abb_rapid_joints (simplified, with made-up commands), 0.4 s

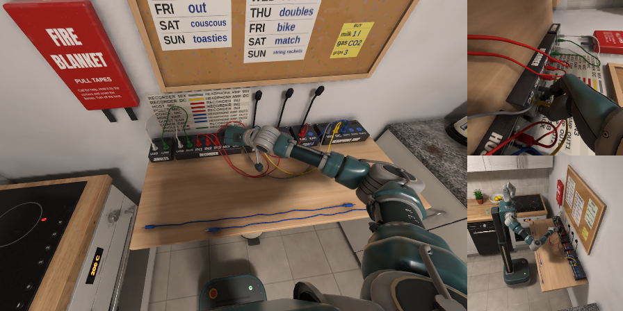R joints 53 45 -71 97 42 -28 -39, 646 -77 993, 77 -9 -63, 11 99 0, 0, tips 15 36 125, 17 56 126, 6 43 64, -10 41 57, -22 41 52. Torso joints 813. Base. Head -7 52. Camera 128 -13 1528, 62 -7 -78, -12 -99 0
MoveAbsJ [53.2,44.5,-70.9,96.7,42.4,-27.5,-39.1], v10, fine, tool0;
g_MoveTo 0.0;
Set_thumb [14.6,35.5,124.5];
Set_index [17.5,56.5,126.4];
Set_middle [6.3,43.3,64.1];
Set_ring [-9.8,41.4,56.8];
Set_little [-21.7,41.3,52.0];
Set_torso [812.8];
Set_base [0.0,0.0,0.0];
Set_head [-6.9,51.6];

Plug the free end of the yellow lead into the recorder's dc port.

MoveAbsJ [52.9,44.6,-71.2,96.1,42.5,-26.8,-39.5], v20, fine, tool0;
g_MoveTo 0.3;
Set_thumb [18.5,66.1,111.1];
Set_index [21.8,25.0,110.4];
Set_middle [6.3,45.2,63.3];
Set_ring [-9.9,41.5,56.4];
Set_little [-21.6,42.2,51.3];
Set_base [0.0,0.1,0.0];
